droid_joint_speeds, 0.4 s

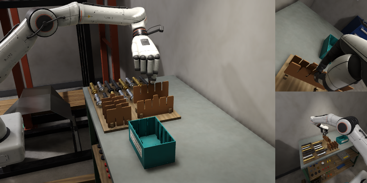R joints -8 44 54 -78 116 70, 738 -50 159, -1 -7 -100, -16 -98 7, 0, tips 22 56 175, 24 75 177, 9 63 89, -14 60 80, -31 60 72. Torso joints 497. Base. Camera 284 -982 553, 35 85 -40, 92 -39 -3

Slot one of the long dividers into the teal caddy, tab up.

[0.09, -0.43, 0.35, 0.12, -0.40, -0.26, 1.00, 0.000, 0.000, 0.000, 0.000, 0.000, 0.000, 0.000, 0.000, 0.000, 0.000, 0.000, 0.000, 0.000, 0.000, 0.000, 0.000, 0.000, 0.000, 0.000]
